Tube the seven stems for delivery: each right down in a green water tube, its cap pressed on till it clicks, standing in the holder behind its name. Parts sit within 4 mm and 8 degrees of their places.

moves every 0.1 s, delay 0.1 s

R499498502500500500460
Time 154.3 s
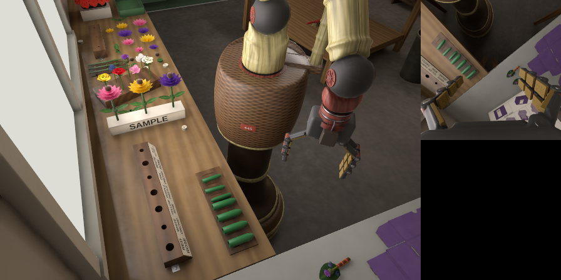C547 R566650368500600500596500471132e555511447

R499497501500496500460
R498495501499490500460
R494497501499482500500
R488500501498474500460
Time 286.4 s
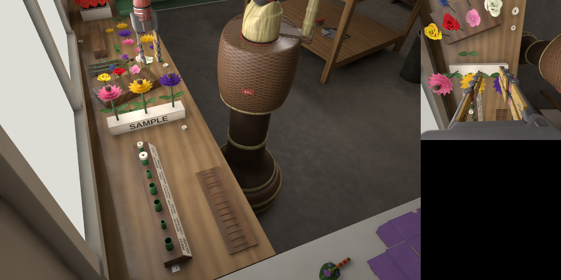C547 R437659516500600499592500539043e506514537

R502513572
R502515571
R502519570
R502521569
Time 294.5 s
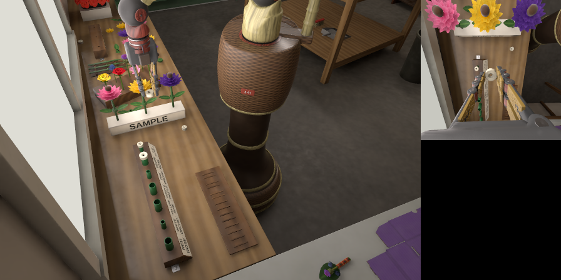C547 R445657457500600501592500539029e506521508

R506512432
R505515432
R506521434
R505524435
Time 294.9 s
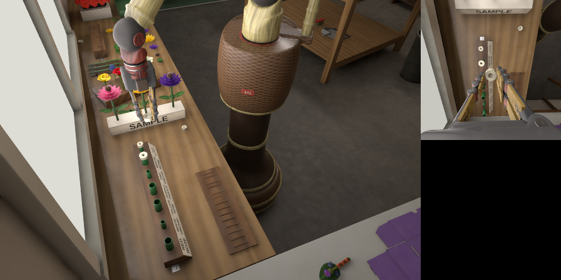C547 R447661427500600501592499539029e503532492

R506530439
R505534444
R505537456
R504536468
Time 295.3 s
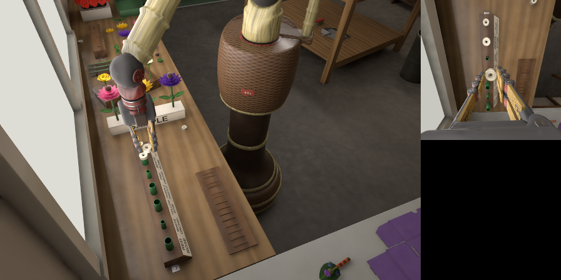C547 R448671405500600501592499539029e500549476

R503532480
R502527489
R502520495
R502514497
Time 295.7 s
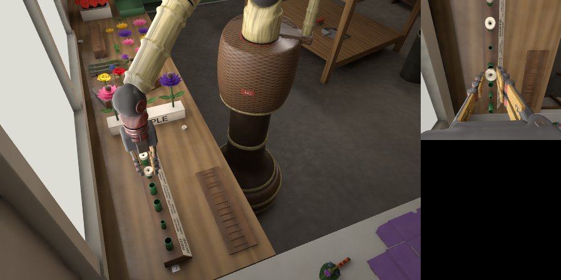C547 R449686392500600500592500539029e499561468

hold
hold
R501499501
hold
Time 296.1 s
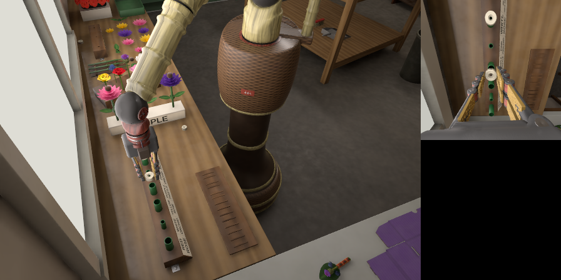C547 R449690391500600500592500539029e498564467

hold
hold
hold
R502497503
hold
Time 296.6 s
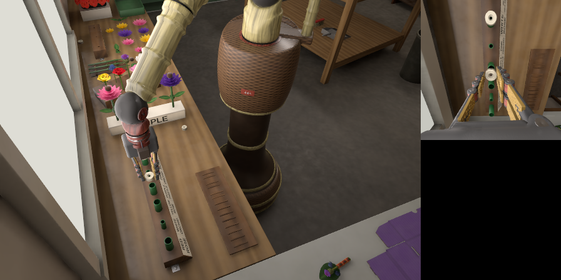C547 R449690391500600500592500539029e498565467

hold
hold
hold
R501509501
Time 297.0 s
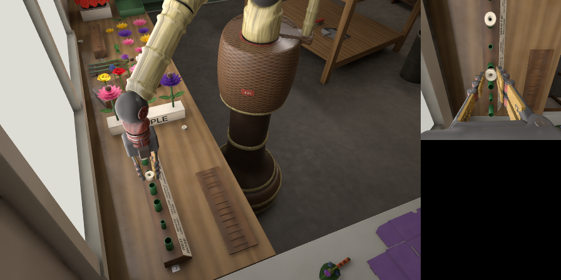C547 R449690392500600500592500539029e498564467

R501519501
R502527502
R501523500
R501517501
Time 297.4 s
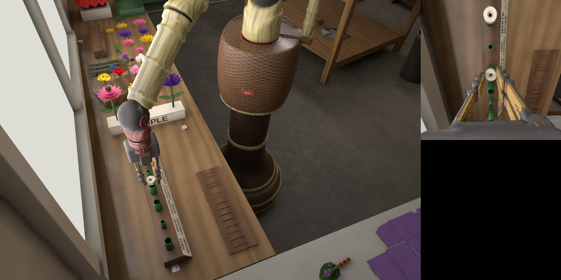C547 R449698392500600500592500539029e497569466

R501510501
R502507501
R502506501
hold
